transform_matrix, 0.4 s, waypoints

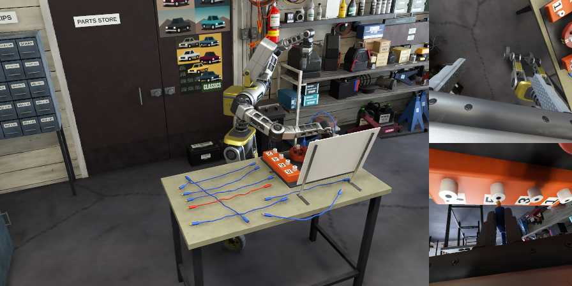R 605 -40 131, 21 57 -80, -94 35 -1, 15. L 325 360 520, 0 0 -100, 0 -100 0, 110. Base. Camera 787 -2089 1151, -39 80 -45, 91 42 -4
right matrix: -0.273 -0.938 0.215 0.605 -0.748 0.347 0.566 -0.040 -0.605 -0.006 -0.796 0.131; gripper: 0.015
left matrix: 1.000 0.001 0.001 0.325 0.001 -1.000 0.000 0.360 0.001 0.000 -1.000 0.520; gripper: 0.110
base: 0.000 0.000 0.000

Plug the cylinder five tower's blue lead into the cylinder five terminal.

right matrix: -0.279 -0.938 0.207 0.604 -0.748 0.347 0.565 -0.040 -0.602 0.003 -0.799 0.109; gripper: 0.000
left matrix: 1.000 0.001 0.001 0.325 0.001 -1.000 0.000 0.359 0.001 0.000 -1.000 0.520
